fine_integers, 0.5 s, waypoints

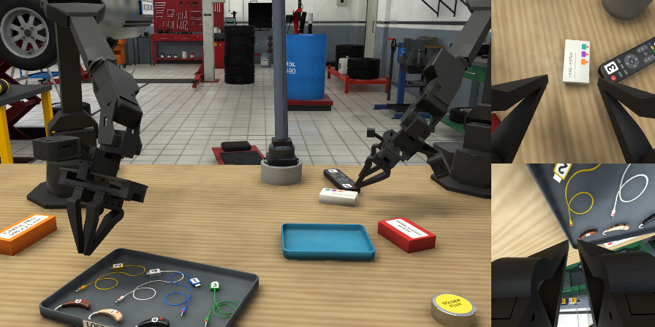R 473 -342 69, 41 -25 -87, 60 80 5, 11. L 181 147 59, -24 -53 -81, -92 40 2, 62. Camera 1089 -145 374, -96 5 -29, 5 100 0
47282,-34177,6857,8602,24997,-1489,1068,18066,14719,5916,14173,-21570,4351,6200

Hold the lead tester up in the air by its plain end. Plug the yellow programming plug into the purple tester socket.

47362,-34130,6845,8571,24983,-1456,1068,17888,14268,5738,14295,-21543,4402,6200
